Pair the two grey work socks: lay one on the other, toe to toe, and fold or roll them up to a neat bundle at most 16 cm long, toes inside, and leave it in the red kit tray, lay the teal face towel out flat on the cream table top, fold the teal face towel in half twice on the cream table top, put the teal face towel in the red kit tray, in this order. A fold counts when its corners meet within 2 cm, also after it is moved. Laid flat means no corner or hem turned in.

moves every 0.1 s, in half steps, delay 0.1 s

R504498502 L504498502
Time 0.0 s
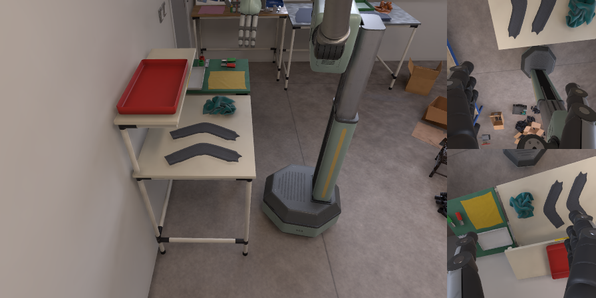C542 R520607628500600499478499403126t500425645i523574647m500574647r477574647e593540658 L522608532499600501523500597126t500576645i523426647m500426647r477426647e585544488

B503503503
B510512510
B520524519
R492502490 B528534528
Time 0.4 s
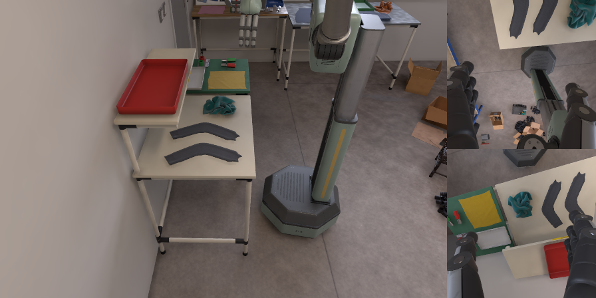C542 R516607623499600498481498402126t500425645i523574647m500574647r477574647e586540652 L521607527499600500520500598126t500576645i523426647m500426647r477426647e582544483

B534542534
B537545536
B535543534
B531538531
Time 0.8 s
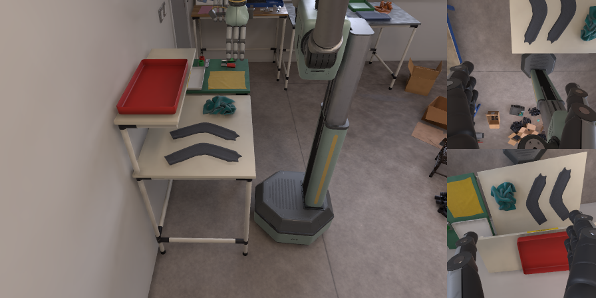C542 R490608592501600500491500400126t500425645i523574647m500574647r477574647e560540632 L505608497500600501510499600126t500576645i523426647m500426647r477426647e574544463

B524529525
B515518516
hold
hold
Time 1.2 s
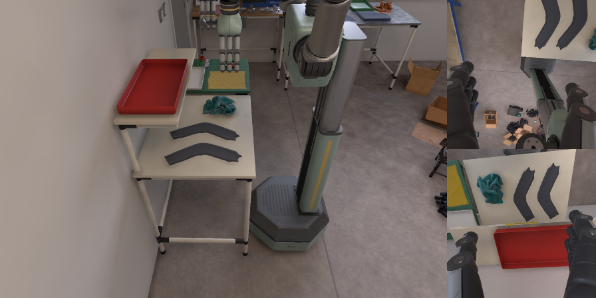C542 R482607578500600500496500400126t500425645i523574647m500574647r477574647e549540622 L502608484499600501505499600126t500576645i523426647m500426647r477426647e572544453

hold
hold
hold
hold
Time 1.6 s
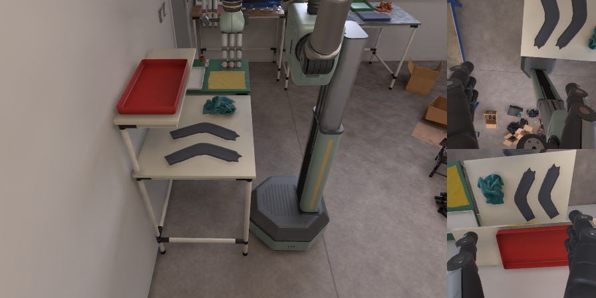C542 R483607580500600499496499400126t500425645i523574647m500574647r477574647e549540622 L503607486499600500505500600126t500576645i523426647m500426647r477426647e572544453

hold
hold
hold
hold
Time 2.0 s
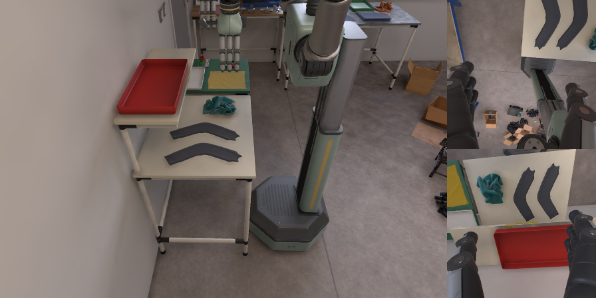C542 R482607579500600499496499400126t500425645i523574647m500574647r477574647e549540622 L502608485499600501505499600126t500576645i523426647m500426647r477426647e572544453

R503500505 L503500505
R500510500e495512495 L500510500e496510501
R500526498e497528495 L500526498e496526501
R502540500e496540497 L502540500e496540501
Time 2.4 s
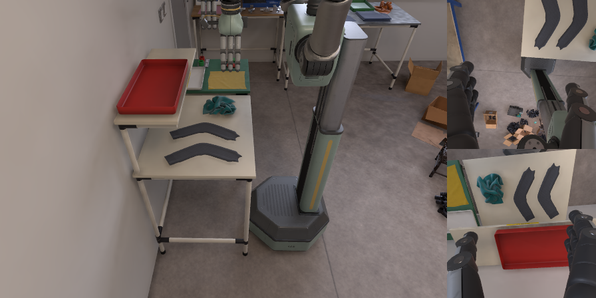C542 R482610579500600499496499400126t500425645i523574647m500574647r477574647e549543622 L502611485499600500505500600126t500576645i523426647m500426647r477426647e572546453

R504550503e495546503 L504548503e494546497
R506550503e493546505 L504548503e495546495
R506544503e494544501 L504544503e496542499
R504540503e496542497 L504540503e498540502
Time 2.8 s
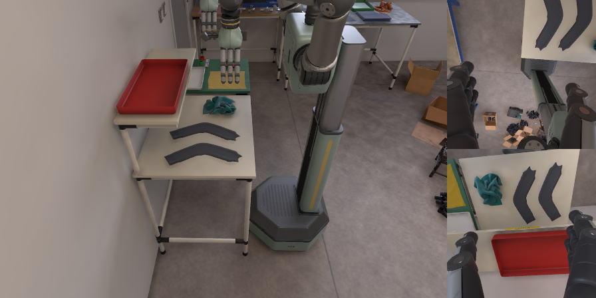C542 R483621579500600499496499400126t500425645i523574647m500574647r477574647e548552623 L502621485499600500505500600126t500576645i523426647m500426647r477426647e571556452

R502538502e499542496 L504536503e497540504
R502536502e499542494 L504536503e497540504
R504528503e504538489 L502528502e498536510
R504514503e504524489 L502514502e498520510
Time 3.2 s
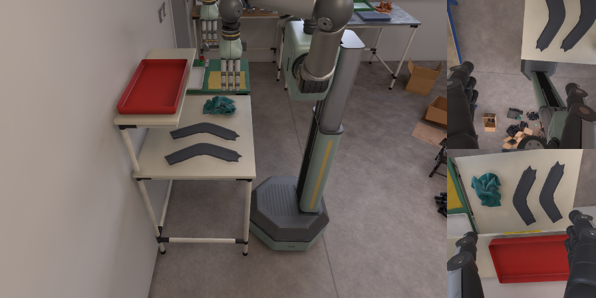C542 R482629579500600499496499400126t500425645i523574647m500574647r477574647e549561622 L502629485499600500505500600126t500576645i523426647m500426647r477426647e572565453

hold
hold
hold
hold
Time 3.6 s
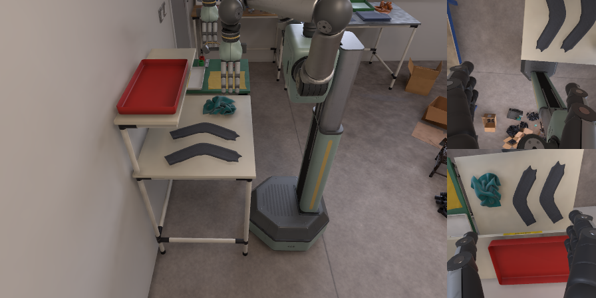C542 R483629579500600499496499400126t500425645i523574647m500574647r477574647e549562621 L502630485499600500505500600126t500576645i523426647m500426647r477426647e572566453

hold
E487506
E464515
E443524
E440526
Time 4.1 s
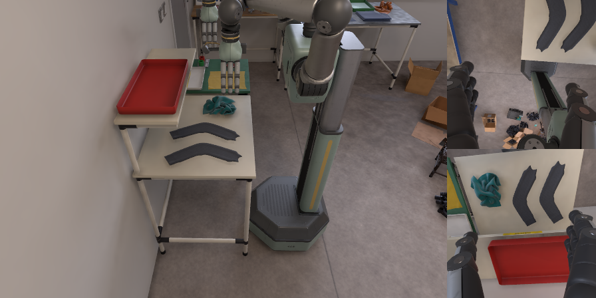C542 R482629579500600499496499400126t500425645i523574647m500574647r477574647e549562621 L502630485499600500505500600126t500576645i523426647m500426647r477426647e572566453

L504498502 E457519
hold
hold
hold
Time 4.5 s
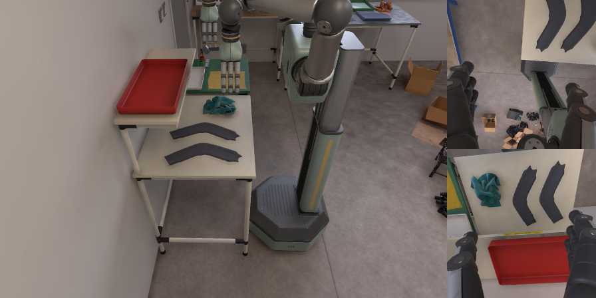C542 R482629579500600499496499400126t500425645i523574647m500574647r477574647e549562621 L503630485499600500505500600126t500576645i523426647m500426647r477426647e572566453

hold
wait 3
L502498500
L504498498500498500500
L505496491500496502500
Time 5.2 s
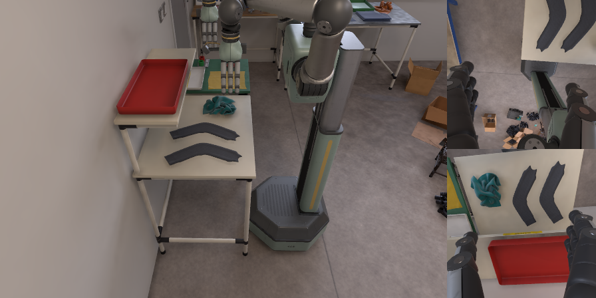C542 R482629579500600499496499400126t500425645i523574647m500574647r477574647e549562621 L503630485499600500504500600126t500576645i523426647m500426647r477426647e572566453

L507496485502494504500
L506496479502492504500
L508498473502490504500e519504488
L509498469503490506500e527506487
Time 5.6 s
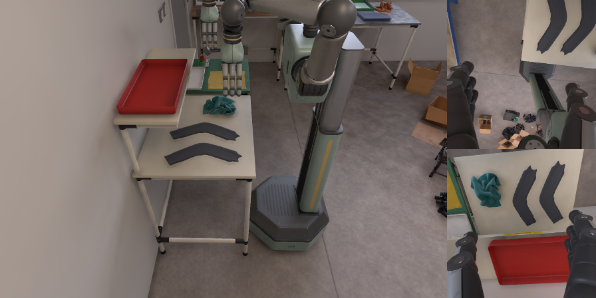C542 R483629579500600499496499400126t500425645i523574647m500574647r477574647e549562622 L503629480497600502498498600126t500576645i523426647m500426647r477426647e576567450

L511498465505488506500e528512481
L512498461505486506500e528516477
L514500457507484505500e532518475
L518504454507484507500e535522471
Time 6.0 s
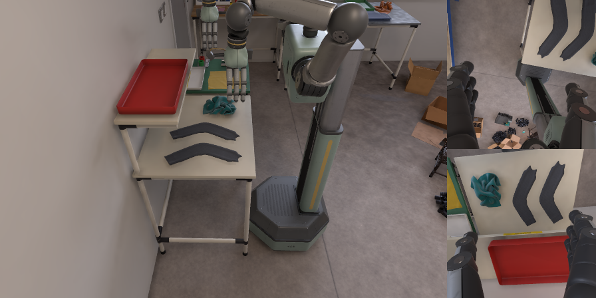C542 R483629579500600499496499400126t500425645i523574647m500574647r477574647e549562621 L505629471492599506488493599126t500576645i523426647m500426647r477426647e583571445

L518508454507484507500e537526470
L520512452509482507500e537530468
L520516454511482505500e537534466
L520520456512482505500e535538467
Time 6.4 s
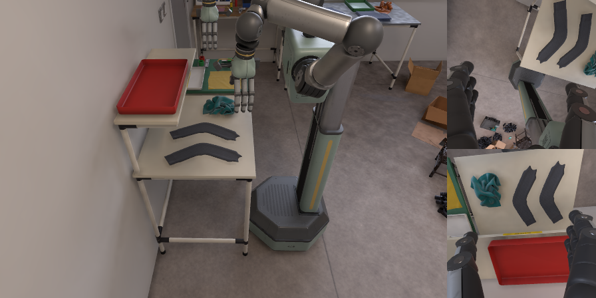C542 R483629579500600499496499400126t500425645i523574647m500574647r477574647e549562621 L509632460486598512476485596126t500576645i523426647m500426647r477426647e592578437

L520526458512482505500e537544464
L519532462514482505500e535550463
L517536466516484505500e531554463
L516542472516486505500e527558463
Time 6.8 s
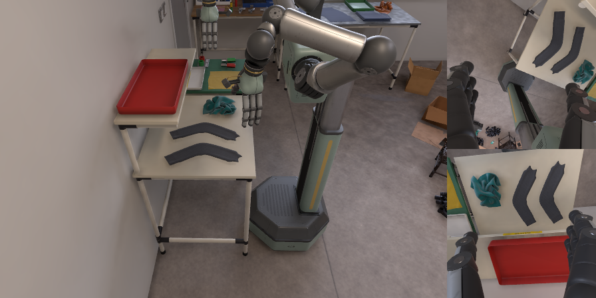C542 R483629579500600499496499400126t500425645i523574647m500574647r477574647e549562621 L512639451480596521464472589126t500576645i523426647m500426647r477426647e600589429

L512546479516488503500e521560464
L509552489518490502500
L504554498518492502500
L501554506518494500500e501568468
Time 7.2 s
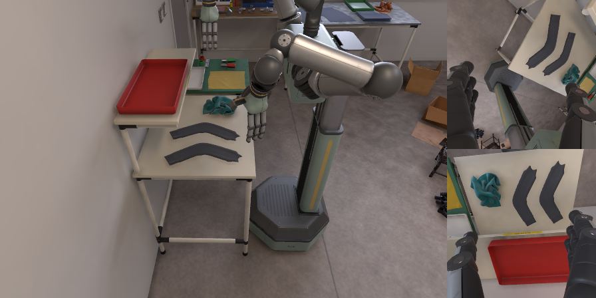C542 R483629579500600499496499400126t500425645i523574647m500574647r477574647e549562622 L514650448476591533458459581126t500576645i523426647m500426647r477426647e604604421

L495556516518496500500e493572468
L492556527516498499500e485570471
L489554535516500499500e478568474
L484550544516502499500e470566477
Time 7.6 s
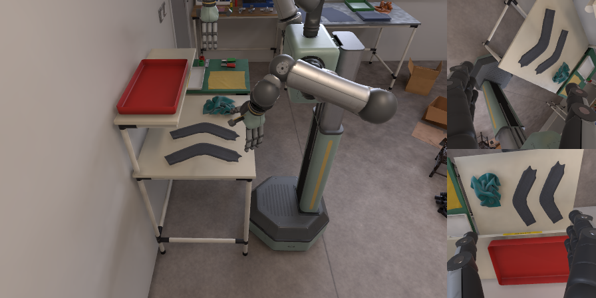C542 R482629579500600499496499400126t500425645i523574647m500574647r477574647e549562622 L511663453476586544456449574126t500576645i523426647m500426647r477426647e602619415

L481548552514506499500e460562480
L481544558510508499500e456558482
L482538564508510499500e451550486
L482532568508512499500e445544491
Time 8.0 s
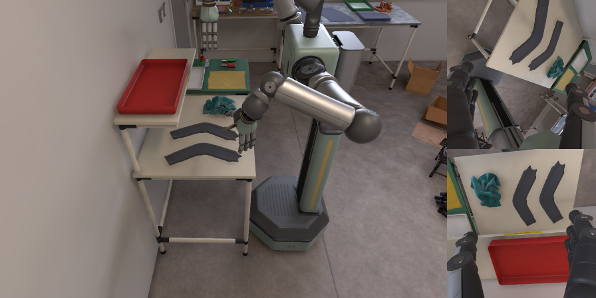C542 R482629579500600499496499400126t500425645i523574647m500574647r477574647e549562622 L507673465479582553460443572126t500576645i523426647m500426647r477426647e593631411

L484528570506512497500e441534493
L486524570502514498500e435526496
L488522567498514500500e436518500
L490518565496514500500e436508502
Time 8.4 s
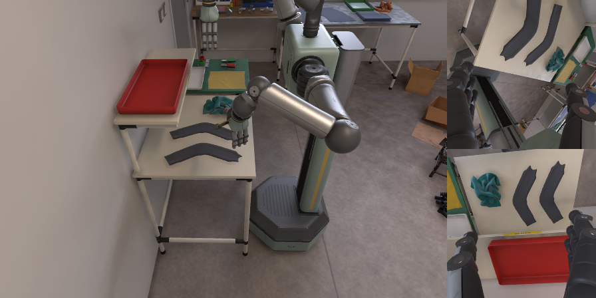C542 R482629579500600499496499400126t500425645i523574647m500574647r477574647e549562622 L503679480486581557467442574126t500576645i523426647m500426647r477426647e579638410

L494516561494514501500
L497516556492512501500
Re498502498 L499514552490512501500e443486509
L500510544486512501500e445474511
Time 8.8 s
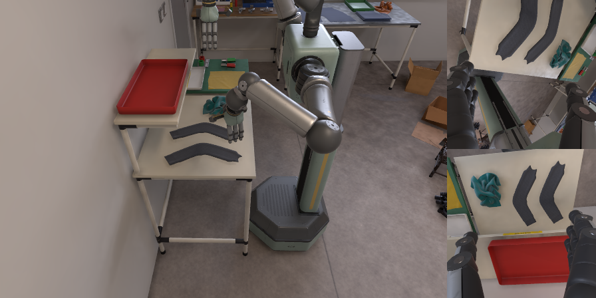C542 R482629579500600499496499400126t500425645i523574647m500574647r477574647e549562622 L502683491492584554474446580126t500576645i523426647m500426647r477426647e567637411

L502510540484512501500e445466513
L503512530482508502500e453464514
L504510522482506504500e463460515
L505508514482506504500e469458515
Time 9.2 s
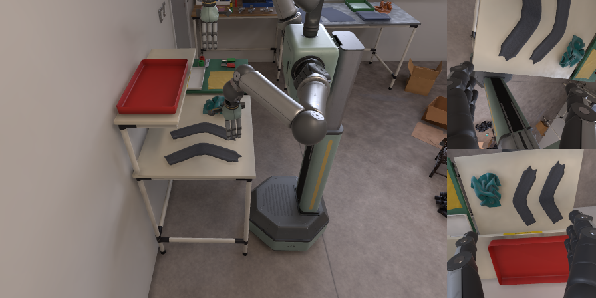C542 R482629579500600499496499400126t500425645i523574647m500574647r477574647e549562622 L501686498494590543481457588126t500576645i523426647m500426647r477426647e557629414

L505508508482506504500e473454516
L504506500482504504500e479456516
L501504494480500504500e481456516
L501504490480500506500e486456517
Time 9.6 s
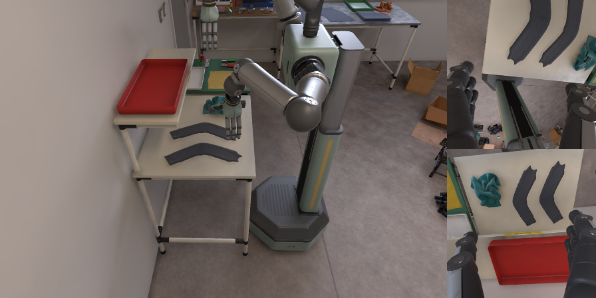C542 R483629579500600499496499400126t500425645i523574647m500574647r477574647e549562622 L502688498493595530484469594126t500576645i523426647m500426647r477426647e552619418

L503502488482500506500e493456517
L503500484484498505500e499456516
L502500482484496503500e497458516
L502498480484496503500e497460516
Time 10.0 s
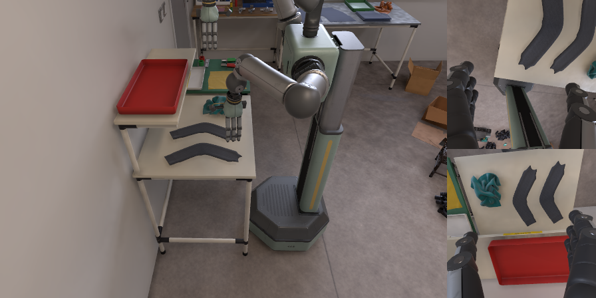C542 R483629579500600499496499400126t500425645i523574647m500574647r477574647e549562622 L502689494489598518483480597126t500576645i523426647m500426647r477426647e552610421

L500496480486496505500e501464516
L500496480486496505500e505466514
L502496480488496505500e505470516
L502496482490496503500e505474512
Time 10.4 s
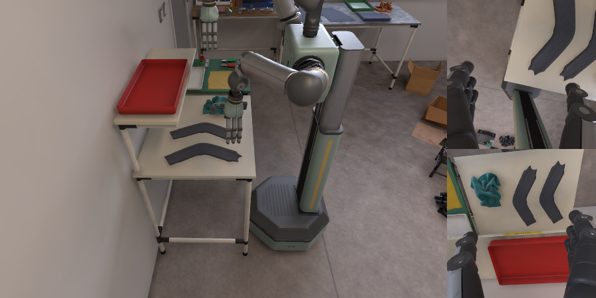C542 R482629579500600499496499400126t500425645i523574647m500574647r477574647e549562622 L501688488485599508481489598126t500576645i523426647m500426647r477426647e554603424

L503494484490496503500e503478510
L503496486492498503500e503482510
L501496490494498503500e503484508
L501496492496498502500e501490508
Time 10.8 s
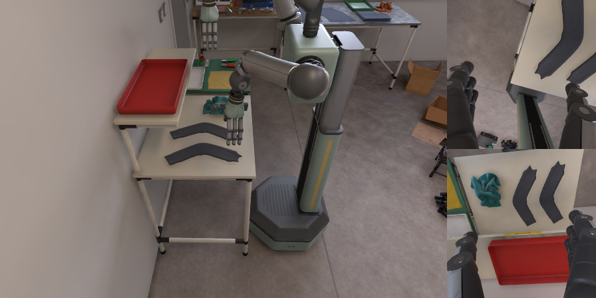C542 R482629579500600499496499400126t500425645i523574647m500574647r477574647e549562622 L501688485483599502479494598126t500576645i523426647m500426647r477426647e555599425

L504496496496498502500e500492504
hold
hold
hold
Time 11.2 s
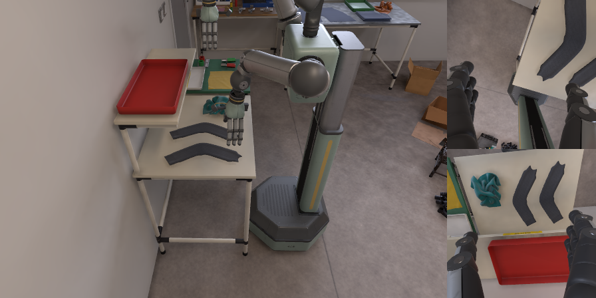C542 R482629579500600499496499400126t500425645i523574647m500574647r477574647e549562622 L501688484482598501478495598126t500576645i523426647m500426647r477426647e555598426

hold
hold
L502496504
L504496504
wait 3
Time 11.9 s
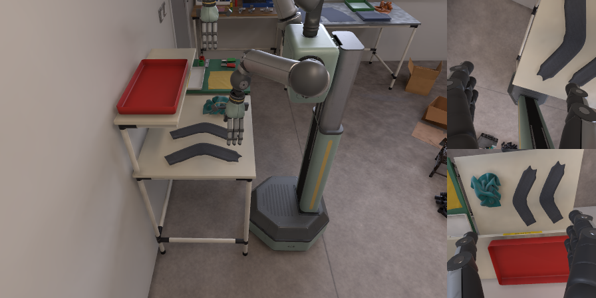C542 R482629579500600499496499400126t500425645i523574647m500574647r477574647e549562622 L501687484482598501478495598126t500576645i523426646m500426647r477426646e555598426

Li500499500r500499500
Li500492496r500492496
L502498502i500484492r500484492
Li500481489r500481489
Li500485491r500485491
Li500487491r500487491
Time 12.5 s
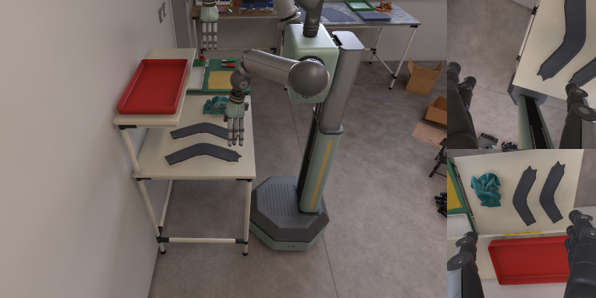C542 R482629579500600499496499400126t500425645i523574647m500574647r477574647e549562622 L501687484482598501478495598126t500576645i523408637m500426647r477408637e555598426

Li500490493r500490493
hold
hold
Ri500502499r500502499 Li500498498r500498498
Ri500509496r500509496
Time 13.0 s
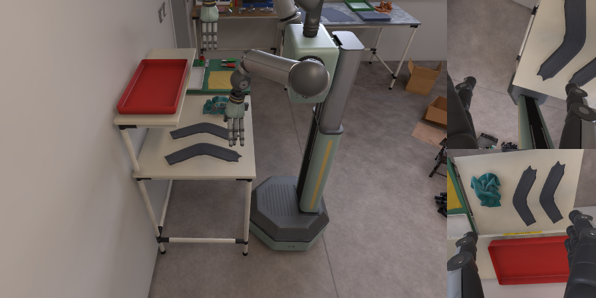C542 R482629579500600499496499400126t500425645i523574647m500574647r477574647e549562622 L501687484482598501478495598126t500576645i523399631m500426647r477399631e555598426

Ri500514493r500514493
Ri500522487r500522487
hold
Ri500513491r500513491
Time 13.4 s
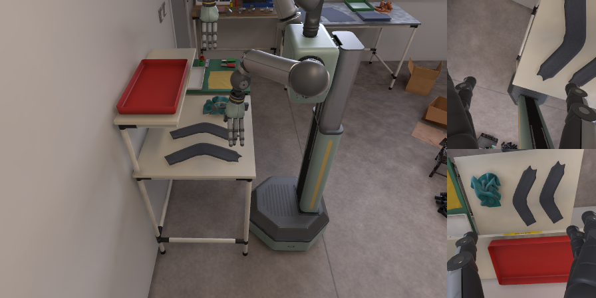C542 R482629579500600499496499400126t500425645i523594636m500574647r477594636e549562622 L501687484482598501478495598126t500576645i523399631m500426647r477399631e555598426

Ri500508493r500508493
Ri500506495r500506495
hold
R505506506t500503500i500502499m500497500r500502499 L503500506t500497500i500498498m500503500r500498498
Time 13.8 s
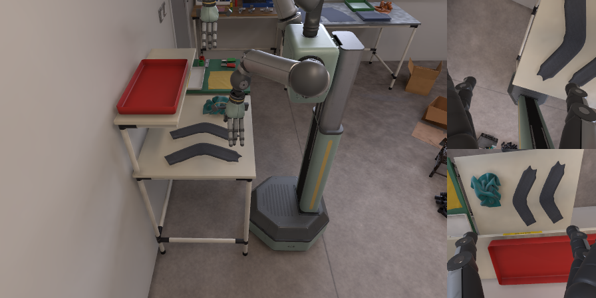C542 R482629579500600499496499400126t500424645i523603629m500574647r477603629e549562622 L501687484482598501478495598126t500576645i523399631m500426647r477399631e555598426

R507522511500498502500t500507500m500494500 L503502514500500498500t500494500m500507500
R512548523500494504500t500509500m500491500 L504508526t500491500m500509500e471500513
R517580537501492506500t500511500m500490500 L504514540500500498500t500489500m500510500e457502518
R520606548501488508500t500510500m500489500 L505520554500500496500t500490500m500510500e442500527
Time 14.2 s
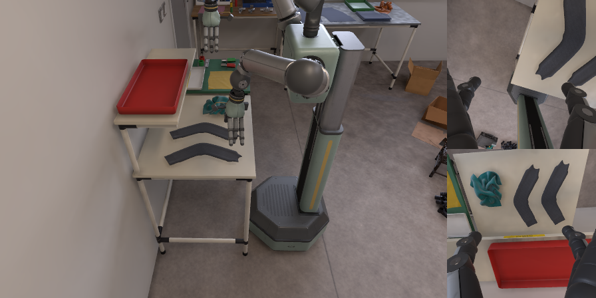C542 R485640583498600500499500400113t500434645i523603629m500564647r477603629e546565633 L502689489484599501478496597113t500567645i523400632m500436647r477400632e550597428

R523620552501486508500t500508500m500489500 L508522562500500496500t500492500m500511500e437496536
R527630554501486508500t500506499m500489499e470554585 L508526564500500496500t500494500m500511500e431502540
R529630554501486510500t500506499m500489499e465564580 L508524562500500496500t500494500m500511500e434502546
R529632554503486510500t500506500m500489500e468564571 L508524562502500496500t500494499m500511500e437496554
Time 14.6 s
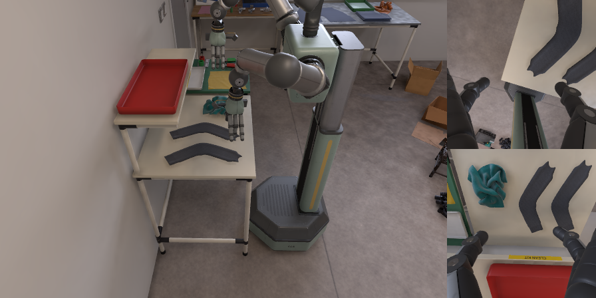C542 R489668594491600501510502400091t500442645i523603629m500551646r477603629e540577652 L503695502487599500478497597092t500558646i523400632m500449647r477400632e535597438

R527630552501486510500t500507500m500489500e475558555 L508524562502500496500t500493499m500511500e443492557
R522632546501486510500t500508500m500489500e467572553 L508526566500504496500t500492499m500511500e440492566
R509624533499486512500t500509500m500488500e456586546 L508528568500510496500t500492500m500512500e444498567
R487618513495486516500t500509499m500495500e447600537 L507530574500522498500t500491500m500510500e444502571
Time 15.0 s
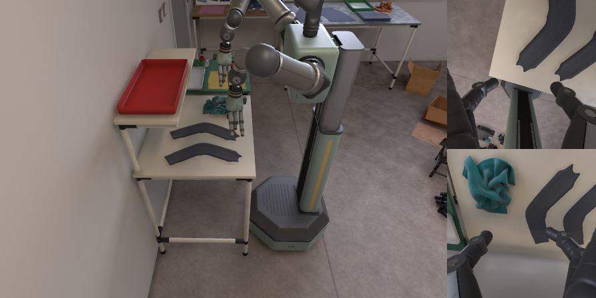C542 R493697604484599500520503402070t500450645i523603629m500538646r477603629e533592664 L504701517491600500481498598071t500550645i523400632m500462647r477400632e523595452

R462610483492484521500t500509499m500495500e441598515 L507534580500536500500t500491500m500505500e445506577
R442600459490484525500t500509500m500497500e440604501 L510536583502546500500t500491500m500504500e447512583
R429594444488484527500t500509500e443602491 L510536585502554500500t500491500e451516585
R422590437486486527500t500501500 L510538585500556502500t500490500
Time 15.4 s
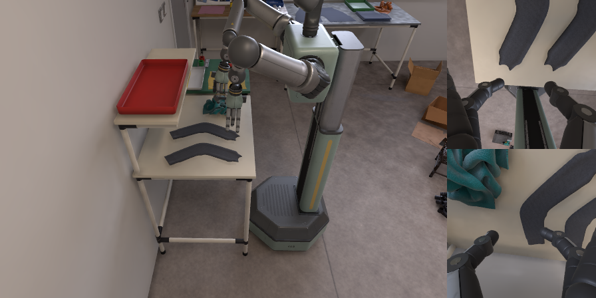C542 R481720597468594491530501405056t500459645i523603629m500533647r477603629e520614665 L505709535491600503514498599055t500541645i523400632m500468647r477400632e511597470

R418588435486486527500t500508499i500498501m500486497r500498502 L510544587500556502500t500496499i500498498m500508498r500498498
R414580436488486525500t500502500i500499500m500499500r500499500 L505550580502548502500t500499500m500501500
R412568438492490519500t500505500i500501499e462564453 L496562565502534500500t500498500m500499500
R410554438495494512500r500501499e460550437 L490574547502522500500t500496500i500496496r500496496
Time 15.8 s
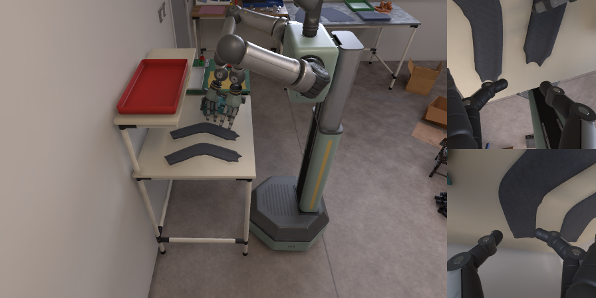C542 R463738584455587481538499408048t500464645i523602630m500529646r477600632e511631657 L506720552492600506547499588048t500536645i523401632m500471646r477401632e503605489

R408540438497496508500r500504496e462544431 L485584532i500496496r500496496
R410532442t500502500r500504496e468540431 L482588524
R417526447r500504496e474534430 L482584522500500502500i500497498r500497498
R434522458e478530438 L486568517
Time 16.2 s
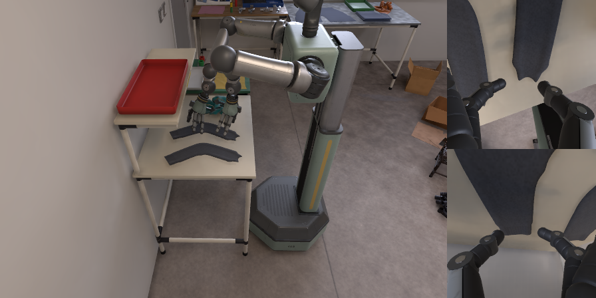C542 R444747572453586479540500408048t500466645i523603629m500531646r477599632e504640643 L502739559493600506551498586046t500533645i523400632m500469647r477400632e497619499

R453512468e486522453 L491548511i500497497r500497497
R474506482e491512471 L496526504
R489498491e497506484 L498508504
hold
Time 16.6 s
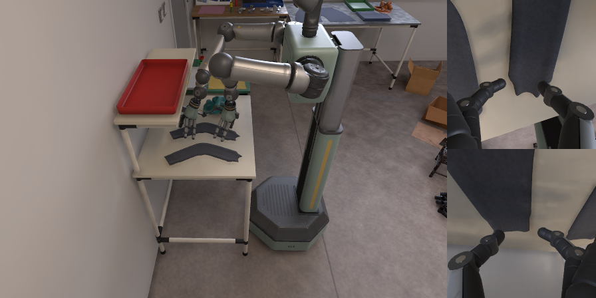C542 R437749568452585479540500408048t500466645i523603629m500531646r477599632e502643636 L500747561492600506551499586046t500533645i523398629m500469647r477398629e496625502

hold
hold
L502498498
hold
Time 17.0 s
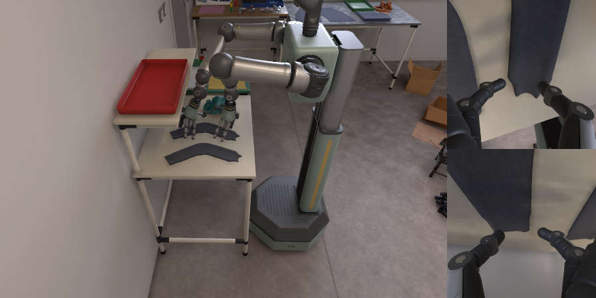C542 R437749568452585479540500408048t500466645i523603629m500531646r477599632e502643636 L500747561492599506551499586046t500533645i523397629m500469647r477397629e496625502

R502496498 L502498496
R502494498 L502498496
hold
hold
